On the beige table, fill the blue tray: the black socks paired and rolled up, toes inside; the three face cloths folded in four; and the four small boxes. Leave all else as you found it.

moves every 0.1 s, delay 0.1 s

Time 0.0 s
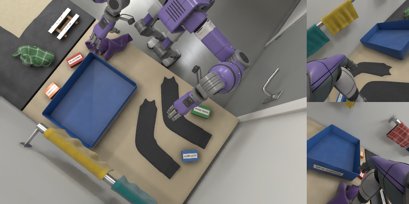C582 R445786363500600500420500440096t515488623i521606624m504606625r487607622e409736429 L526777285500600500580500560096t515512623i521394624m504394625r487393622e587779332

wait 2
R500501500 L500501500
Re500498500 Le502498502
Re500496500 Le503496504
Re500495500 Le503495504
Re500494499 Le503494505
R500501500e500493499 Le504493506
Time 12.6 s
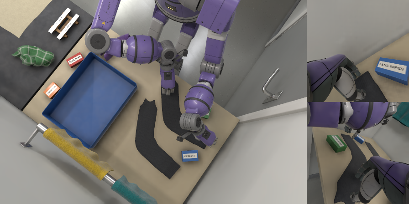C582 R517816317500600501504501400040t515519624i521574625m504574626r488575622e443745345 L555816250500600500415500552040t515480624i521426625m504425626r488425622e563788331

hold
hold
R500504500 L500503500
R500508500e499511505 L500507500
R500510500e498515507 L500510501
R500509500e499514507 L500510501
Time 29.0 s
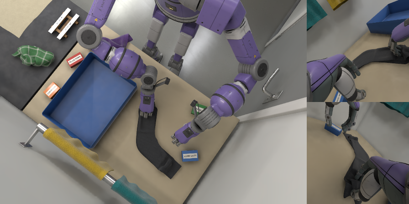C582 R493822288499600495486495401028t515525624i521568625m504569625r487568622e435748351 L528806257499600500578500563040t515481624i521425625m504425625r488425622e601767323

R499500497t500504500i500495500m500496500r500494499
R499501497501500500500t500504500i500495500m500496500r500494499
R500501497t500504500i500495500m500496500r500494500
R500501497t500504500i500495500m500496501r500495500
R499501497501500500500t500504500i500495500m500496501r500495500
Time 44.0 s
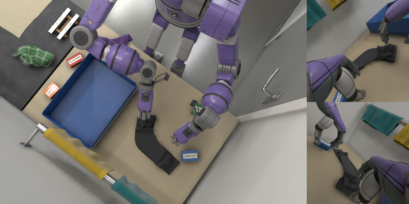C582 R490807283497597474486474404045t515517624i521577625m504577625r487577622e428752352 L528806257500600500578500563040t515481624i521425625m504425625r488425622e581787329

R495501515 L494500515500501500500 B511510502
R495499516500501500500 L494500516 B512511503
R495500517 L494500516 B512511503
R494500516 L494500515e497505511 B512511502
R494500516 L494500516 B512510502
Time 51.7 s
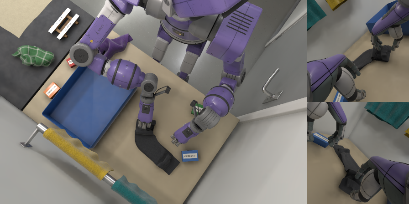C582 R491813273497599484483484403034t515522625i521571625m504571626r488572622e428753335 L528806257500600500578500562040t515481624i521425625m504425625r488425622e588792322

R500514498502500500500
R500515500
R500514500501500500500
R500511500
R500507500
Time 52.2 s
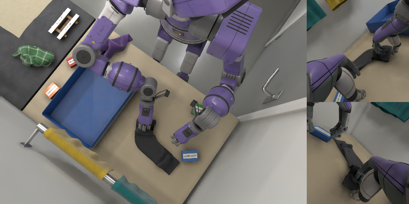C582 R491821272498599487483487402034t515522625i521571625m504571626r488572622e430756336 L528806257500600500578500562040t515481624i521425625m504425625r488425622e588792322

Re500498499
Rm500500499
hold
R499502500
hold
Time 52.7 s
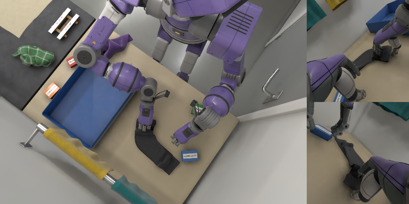C582 R491822272498599488483487402034t515523624i521571625m504571625r488572622e431756335 L528806257500600500578500562040t515481624i521425625m504425625r488425622e588792323

Rt500499500i500501500
hold
Rt500503500i500497500m500498500r500497500
Rt500504500i500496500m500496500r500495500
R500502500499500500500i500496500r500495500
R500502500498500500500t500505500i500496500m500496500r500495500
R499502500498500500500i500496500m500496500r500495500
R499502500498500501500t500504500i500496500m500496500r500495500
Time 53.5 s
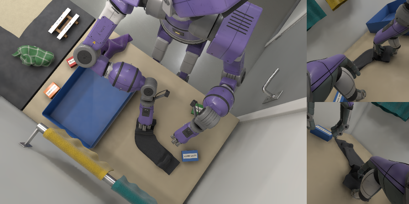C582 R491822272498599486483486403025t515527624i521566625m504567625r488566622e431756336 L528806257500600500578500562040t515481624i521425625m504425625r488425622e588792323

R499502500498500501500t500504500i500495500m500496500r500495500
R500502500498500500500t500504500i500495500m500496500r500495500
R500502500498500500500t500504500i500495500m500496500r500495500
R500502500498500501500t500505500i500495500m500496500r500495500
R499502500498501501500t500505500i500495500m500496500r500495500
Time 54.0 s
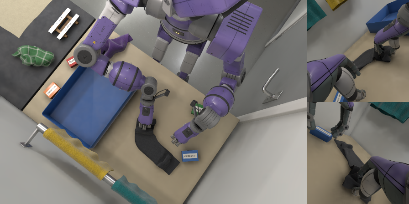C582 R491822272497598482483482403014t515532624i521560626m504561625r488558622e431757336 L528806257500600500578500562040t515481624i521425625m504425625r488425622e588792323

R499502500498501500500t500505500i500494500m500496500r500495500
R499502500498500500500t500505500i500494500m500495500r500495500
Rt500506499i500493499m500495500r500495500
R500502501t500507500i500492499m500495500r500494500
R501501504502500500500t500503499i500492498m500494500
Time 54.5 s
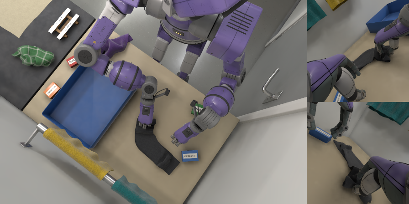C582 R491822272497598479483479404006t515535625i522555626m504556626r488551622e431758337 L528806257500600500578500562040t515481624i521425625m504425625r488425622e588792323

R502499508504499500500i499497499m500494499
R502496510505499499500m500493499
R502494511507499499500m500493499
R502491510510499499500t501518495i499490497m500496498
R501490509513499498500t503529489i499483493m501494495e496485492
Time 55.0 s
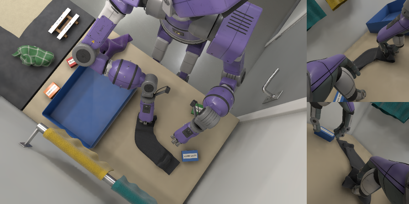C582 R492820277498599489484488402005t515532625i521554626m504550627r488547622e429757337 L528806257500600500578500562040t515481624i521425625m504425625r488425622e588792323

R500489508515499498500t504537483i498478490m501491493e496482491
R500489507514499498500m501490494e498485492
R501491505511499498500i495481491e499489494
R501495503508499498500t504535484
hold
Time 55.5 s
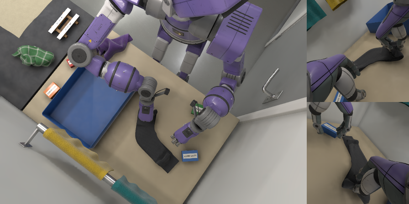C582 R492815281502599512486512402000t515536625i522552626m504551625r488547622e428749333 L528806257500600500578500562040t515481624i521425625m504425625r488425622e588792322

R500500500501500500500
hold
R500500500
hold
R500500500501500500500
R500499500504500499500
R499497499508500499500
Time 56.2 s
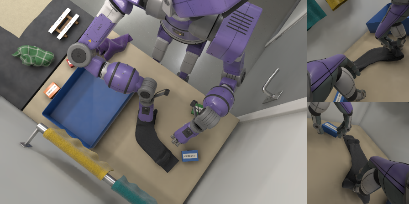C582 R492814282502599514486515402000t515536625i522552626m504551625r488547622e428749333 L528806257500600500578500562040t515481624i521425625m504425625r488425622e588792322

R499496499512499499500
R499496499515499498500
R499495498516499498500
R499495498516499498500
R499497497516499498500
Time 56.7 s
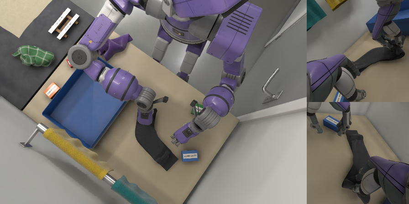C582 R492812282505593536488537408000t515536625i522552626m504551625r488547622e430745329 L528806257500600500578500562040t515481624i521425625m504425625r488425622e588792322

R499499494515499499500
R498501491516498500500
R498502488516497500500e522496483
R498503487515497500500e525497482
R498504487514497500500e528500483
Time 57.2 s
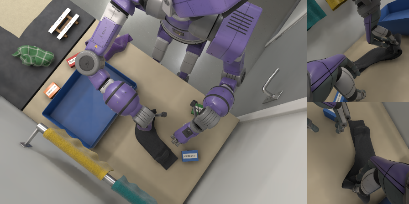C582 R491811280505580560491560421000t515536625i522551626m504550625r488547622e439743321 L528806257500600500578500562040t515481624i521425625m504425625r488425622e588792322

R498506487513496500500
R498507486512496500500
R499509487509496501500
R499510487506496501500
R498510487505496501500
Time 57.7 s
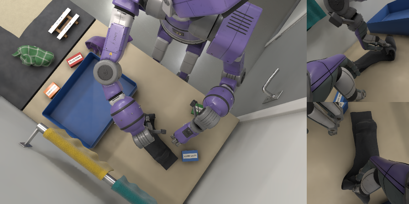C582 R490814273500561579497579439000t515536625i522551626m504550624r488547622e456744313 L528806257500600500578500562040t515481624i521425625m504425625r488425622e588792322

R498509488505497501500
R498508492504498501500
R499504496502498501500
Re525498499
hold
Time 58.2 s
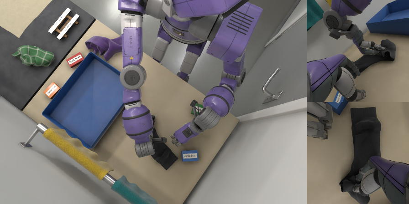C582 R490818268495554584499584446000t515536625i522551626m504550624r488547622e480745309 L528806257500600500578500562040t515481624i521425625m504425625r488425622e588792322

hold
hold
hold
R499501499
R499501497496500500500t504529487i498485493m501495497r500503500
R500500498493500500500t502511495i499503500m500507500r499511501
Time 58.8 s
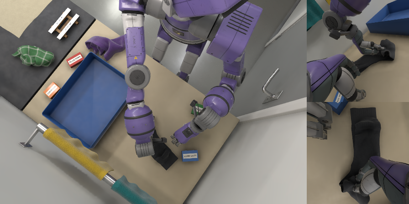C582 R489818268495555584499584445000t515536625i522551626m504550624r488547622e483745309 L528806257500600500578500562040t515481624i521425625m504425625r488425622e588792323

R499498500491501500500t500491499i499515500m500514500r499520500
R500497500489501499500t499485500i497518500m500517501r500520500e458502508
R500497499488501499500t500481501i498517499m500515501
R500498499486501499500t500490500i499510499r501507499
R500498499486500500500t500497500i500503499
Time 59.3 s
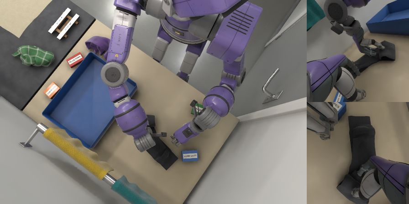C582 R489818266495569572499572431028t515525624i521569626m504567625r487569622e459745312 L528805257500600500578500562040t515481624i521425625m504425625r488425622e588791323

R500498499487500500500t500501500
R500498499487501499500i500499500r500501500
R500498500486501499500
R500498500486500499500
R500499500486500500500
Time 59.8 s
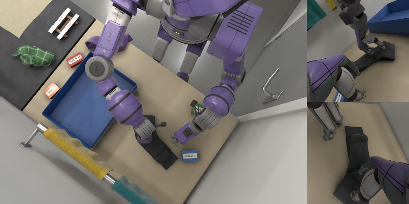C582 R489817265496584554498554416035t515522624i521572625m504572625r488572621e445744318 L528806257500600500578500562040t515481624i521425625m504425625r488425622e588791323

R500499499486500500500
R500499499487500499500
R500499500487501499500
R500499499488500499500
R500499497490499499500
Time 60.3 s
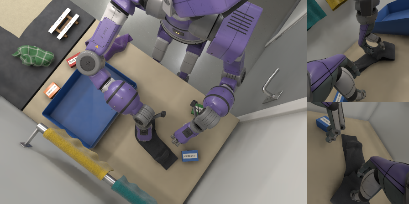C582 R489817264497596529498529404034t515522624i521571625m504572625r488572621e437745324 L528806257500600500578500562040t515481624i521425625m504425625r488425622e588791323

R500499496490499499500
R500499495488499499500e492503507
R500499494487498498500
R500500494488498498500
R500502493489498499500
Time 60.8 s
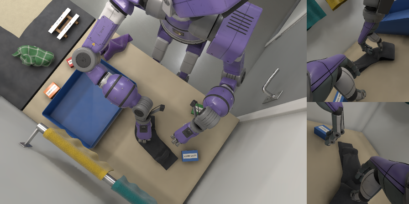C582 R490816261499600507501507400034t515522624i521571625m504572625r488572621e432748328 L528806257500600500578500562040t515481624i521425625m504425625r488425622e588792322

R500503493490498499500
R500504492491498499500
R500504493493499500500
R500503494495499500500
R500502496496499500500
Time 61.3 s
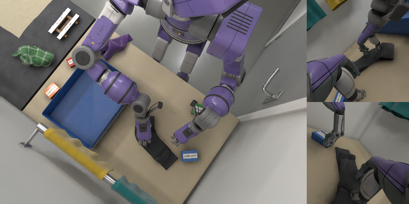C582 R490818256500599490504490401034t515522624i521571625m504572625r488572621e431752332 L528806257500600500578500562040t515481624i521425625m504425625r488425622e588792322

hold
hold
hold
hold
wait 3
R500495501500501500500t500494500i500506500m500506500r500506500
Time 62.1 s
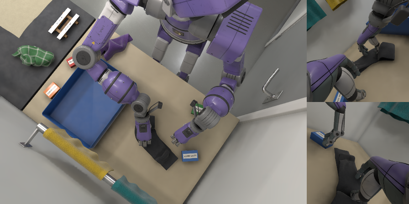C582 R490818255501599486505486401034t515522624i521571625m504572625r488572621e431753332 L528806257500600500578500562040t515481624i521425625m504425625r488425622e588792322

R500491502500502500500t500489500i500511500m500511500r500511500
R501487504500504500500t500484500i500516500m500516500r500514501
R501486507501505500500t500485500i500514500m500514500r500514500e497493499
R500488510502505500500
R500491513503504500500
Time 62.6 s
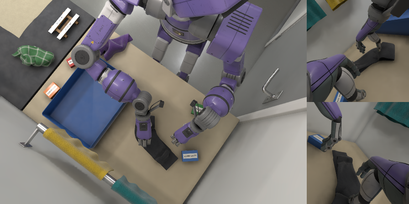C582 R490814256500599486501486401060t515510625i521584625m504585626r488584622e430752332 L528806257500600500578500562040t515481624i521425625m504425625r488425622e588792322

R500494515504504500500
R500495516504504500500
R501498516504504500500
R501501516504504499500
R501504516505503499500
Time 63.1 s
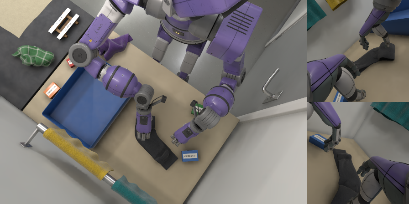C582 R490810265499600493492493401073t515503624i521590625m504591626r488591621e429751334 L528806257500600500578500562040t515481624i521425625m504425625r488425622e588792323

R501507515505502500500e499501501
R501512510503502500500e501503501
R500515505e502506502
R500517502501500500500
R500517501
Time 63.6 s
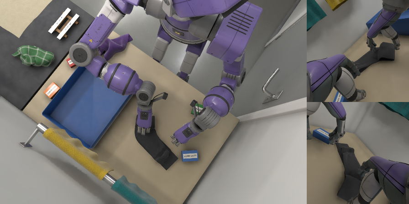C582 R490815272500600499487499401073t515503624i521590625m504591626r488591621e429753335 L528806257500600500578500562040t515481624i521425625m504425625r488425622e588792322

R500513500
R500508500t500503500i500496500m500497500r500497500
R501503500501500500500t500509500i500491500m500492500r500491500
R501501501502500500500t500512500i500487500m500488500r500488500
R500500502503500499500t500511500i500488500m500488500r500488500
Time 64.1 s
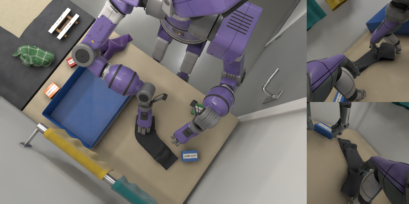C582 R490821272500600501488500401067t515505624i521587625m504588626r488588621e430756336 L528806257500600500578500562040t515481624i521425625m504425625r488425622e588792322

R500500502504500499500t500511500i500488500m500488500r500488500
R500499502504500500500t500510500i500488500m500487500r500488500
R500499502503500500500t500510500i500495500m500492500r500493500
R500500502503500500500t500509500i500495500m500494500r500495500
R500500502504500499500t500504499i500496499m500497499r500493500
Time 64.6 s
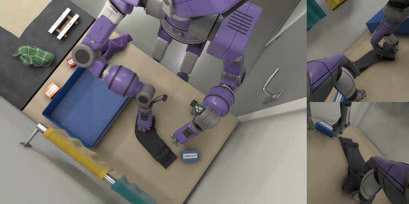C582 R490820273501600507488507401032t515522625i521569625m504569626r488569621e430755335 L528806257500600500578500562040t515481624i521425625m504425625r488425622e588792322

R500500502504500499500t501516496i500488498m500493498r500492500
R500500502503500500500t502525491i500482495m500489497r500493500
R500499502503500500500t502521493i500487496m500492498r500496500
R500499502503500500500t501509497i500493498m500495499r500496500
R500500502504500500500t500501500i499497500m500499500r500496500
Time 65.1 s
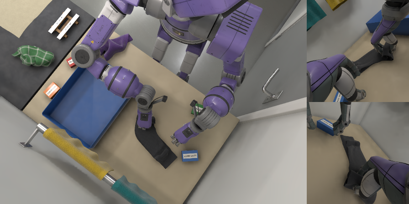C582 R490820275502599513488513402006t516538621i521558623m504560624r488561622e430754334 L528806257500600500578500562040t515481624i521425625m504425625r488425622e588792322

R501500502504500499500t499493502i500501501m500500501r500496500
R501499501503500499500t499491502i500502501m500501501r500497500
R500499502503500500500m500500501
R500500502503500500500i500501501r500498500
R501500502503500499500t500499501
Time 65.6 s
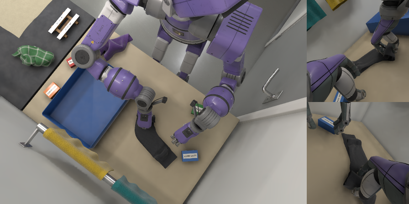C582 R491820276502598519488519403015t515529624i521560625m504560625r488556622e431753333 L528806257500600500578500562040t515481624i521425625m504425625r488425622e588792322

hold
R500500500501500500500
Rt500501500i500499500
Rm500499500r500499500
R500500500501500500500t500501500
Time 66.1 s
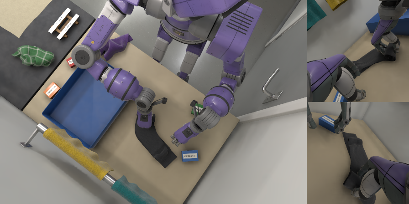C582 R491820276503597522488522403016t515528625i521560625m504560625r488555622e431753332 L528806257500600500578500562040t515481624i521425625m504425625r488425622e588792322

R500500499504500500500t500502500m501500500r500501500
R499500498507499500500t500502500i500502500m500502500r500505500e504493491
R499500497511498500500t500503500i500503500r500508500
R500499496514498499500m500502500
R500499495515499499500
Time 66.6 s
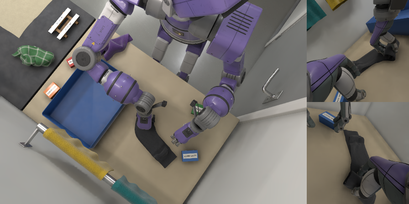C582 R490820276502595532490532406015t515530625i521560625m504561625r488559622e433750329 L528806257500600500578500562040t515481624i521425625m504425625r488425622e588792322

R500499495515499499500
R500499495515498500500
R500500496515498500500
R500500496515498499500
R500500495515498499500
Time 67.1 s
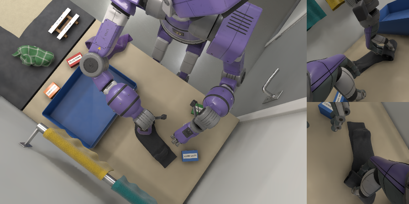C582 R491819275502582558493558419015t515532625i521562625m504562625r488562622e441749322 L528806257500600500578500562040t515481624i521425625m504425625r488425622e588792322

R500500495515498500500
R501500497514498500500
R501500497511498499500
R500500498507499500500t500498500i500502500m500503500r500503500
R499500497500499500500t500494500i500506500m500507500r500506500
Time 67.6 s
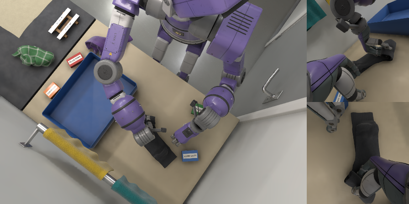C582 R491818273501564577497577436015t515532625i521562625m504562625r488562622e455748315 L528806257500600500578500562040t515481624i521425625m504425625r488425622e588792322

R499499495495499500500m500508500
R499498493491499500500m500507500
R499498491489498501500m500505501
R499498490488498501500m500504501e487494503
R499497490488498500500t500497500i500502500m500504501r500503500
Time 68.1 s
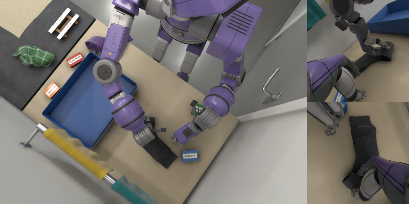C582 R490818270499570571498571430027t515526625i521568625m504569625r487568622e453748315 L528806257500600500578500562040t515481624i521425625m504425625r488425622e588792322

R498497491488498499500i500503500
R498498491488498499500m499500500
R499498491488498499500m500498500
R499498491488499499500
R499498491487499499500
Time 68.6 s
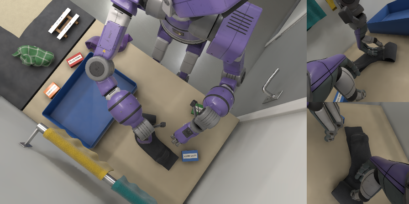C582 R490817264497585553501553415033t515523624i521571625m504572626r487571622e446746318 L528806257500600500578500562040t515481624i521425625m504425625r488425622e588792322

R499498491487499499500
R499499491487499498500
R499499491487499498500
R499499494490499499500
R499500496494499499500
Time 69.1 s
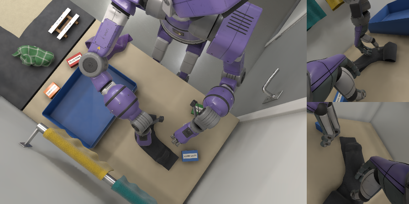C582 R489816258498595531504531405032t515523624i521571625m504571626r487571622e439747322 L528806257500600500578500562040t515481624i521425625m504425625r488425622e588792322

R500500498
R500500499499500500500
hold
hold
R500496504498501500500t500497500i500502500m500502500r500502500
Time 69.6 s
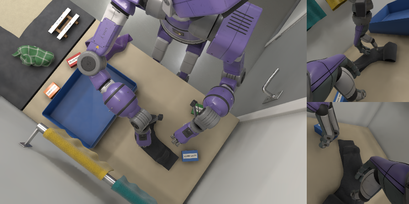C582 R489816257499597525505525403032t515523624i521571625m504571626r487571622e438747323 L528806257500600500578500562040t515481624i521425625m504425625r488425622e588792322

R501493507496502500500t500492500i500508500m500508500r500508500e491496505
R501490511495504500500t500490500i500509500m500510500r500509499
R501488513494504500500
R501490516494504500500
R501493517494504500500
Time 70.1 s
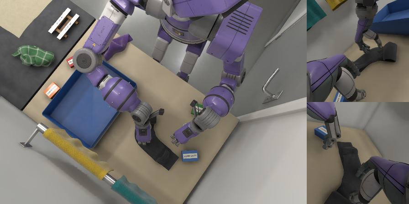C582 R489812261500598518500518402050t515514625i521579625m504580626r487580621e433746326 L528806257500600500578500562040t515481624i521425625m504425625r488425622e588792322

R502496518495504500500
R502499518497504500500
R502501519497504500500
R502502518497504500500
R502506515498503500500e497505506
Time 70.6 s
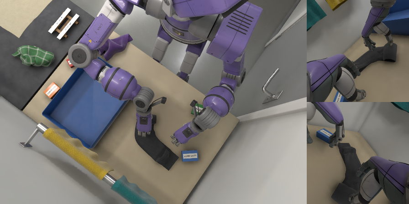C582 R490810270501600509493509401052t515513624i521580625m504581626r487580621e429749332 L528806257500600500578500562040t515481624i521425625m504425625r488425622e588792323

R502512511498502500500e499506505
R500516506
R500517502
R500514500
R500509500t500504500i500497500m500497500r500498500
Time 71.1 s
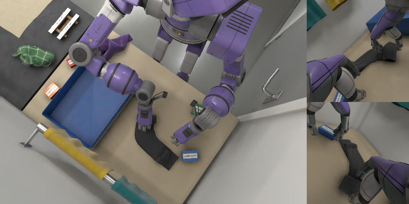C582 R491817275501600506489506401052t515513624i521580625m504581626r487580621e428753335 L528806257500600500578500562040t515481624i521425625m504425625r488425622e588792322

Rt500506500i500495500m500494500r500495500
R500501500501500500500t500506500i500495500
Rt500505500i500495500m500494500r500495500
Rt500504500i500495500m500494500r500495500
R500500500501500500500t500504500i500495500m500494500
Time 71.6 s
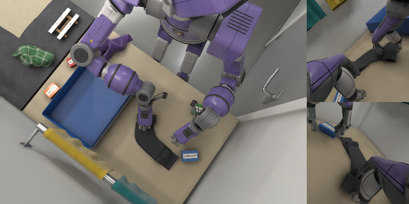C582 R491819275501600507489507401041t515519625i521575625m504575626r487575621e429754336 L528806257500600500578500562040t515481624i521425625m504425625r488425622e588792322

R500499500t500504500i500495500m500494500r500496500
Rt500504500i500495500m500494500r500496500
Rt500505500i500495500m500494500r500496500
R500500500501500500500t500505500i500495500m500494500r500496500
Rt500505500i500495500m500494500r500496500
